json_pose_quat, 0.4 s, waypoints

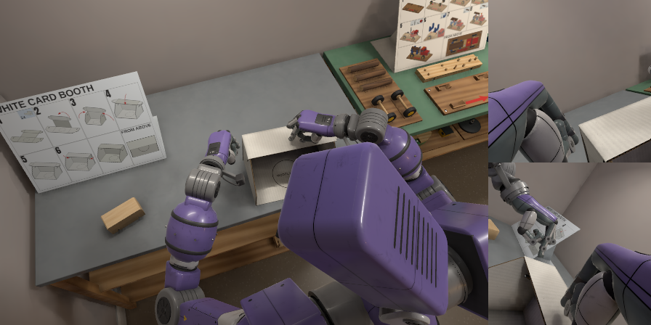R 528 -76 178, 32 34 -88, 62 63 47, 0, tips 21 44 80, 17 47 124, 6 44 74, -10 40 66. L 576 80 163, 26 -51 -82, -87 24 -42, 0, tips 21 -44 80, 17 -47 124, 6 -43 75, -10 -40 66. Base. Camera 97 249 960, 46 -18 -87, -40 -92 -1
{"right": {"position": [0.528, -0.076, 0.178], "rotation": [0.089, 0.366, 0.899, 0.225], "gripper": 0.000, "thumb": [0.021, 0.044, 0.080], "index": [0.017, 0.047, 0.124], "middle": [0.006, 0.044, 0.074], "ring": [-0.010, 0.040, 0.066]}, "left": {"position": [0.576, 0.080, 0.163], "rotation": [0.040, 0.540, -0.787, 0.295], "gripper": 0.000, "thumb": [0.021, -0.044, 0.080], "index": [0.017, -0.047, 0.124], "middle": [0.006, -0.043, 0.075], "ring": [-0.010, -0.040, 0.066]}, "base": [0.000, 0.000, 0.000]}

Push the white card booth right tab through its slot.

{"right": {"position": [0.521, -0.160, 0.184], "rotation": [0.084, 0.498, 0.829, 0.240], "index": [0.017, 0.049, 0.124]}, "left": {"position": [0.557, 0.024, 0.191], "rotation": [-0.033, 0.494, -0.831, 0.254], "thumb": [0.021, -0.045, 0.080], "index": [0.017, -0.048, 0.124], "middle": [0.006, -0.044, 0.075]}}
